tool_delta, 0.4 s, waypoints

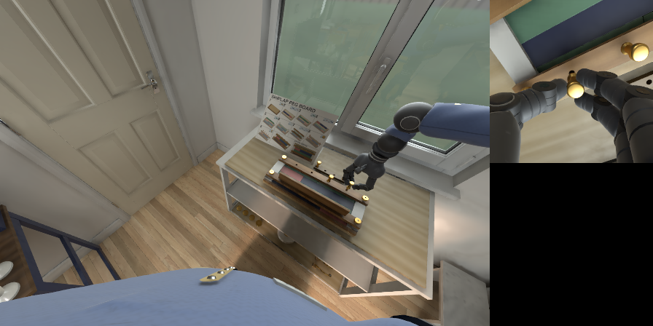R 501 645 419, 0 100 1, -39 -1 92, 8, tips 0 -15 176, 15 15 178, -15 15 177. Base. Camera 1515, 0 76 65, 100 1 0

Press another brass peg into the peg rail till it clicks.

R501498503501500500492t500521490i500481492m500484493 B500500500
